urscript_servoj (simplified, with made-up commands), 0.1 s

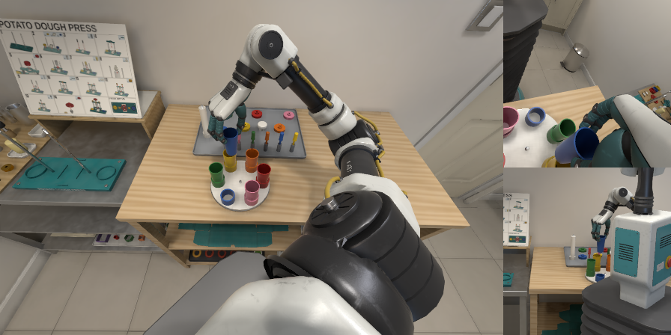R joints 32 63 121 108 -100 -36, 386 -297 197, 1 -1 -100, 13 99 -1, 35, tips 15 20 124, 24 70 126, 6 70 125, -10 42 56, -22 42 51. Torso joints 313. Base. Head -44 50. Camera 75 -59 556, 42 -45 -79, -70 -72 4
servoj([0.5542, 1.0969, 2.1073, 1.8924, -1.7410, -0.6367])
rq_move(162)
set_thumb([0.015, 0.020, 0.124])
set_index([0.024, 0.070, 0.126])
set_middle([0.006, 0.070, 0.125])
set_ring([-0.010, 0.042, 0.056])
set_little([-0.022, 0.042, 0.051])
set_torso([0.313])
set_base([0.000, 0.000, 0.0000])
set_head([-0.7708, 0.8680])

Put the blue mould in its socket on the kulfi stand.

servoj([0.5360, 1.0740, 2.2135, 1.9834, -1.7730, -0.6742])
rq_move(201)
set_thumb([0.016, 0.034, 0.121])
set_index([0.023, 0.063, 0.123])
set_middle([0.006, 0.063, 0.123])
set_little([-0.021, 0.041, 0.051])
set_base([0.000, 0.000, 0.0003])
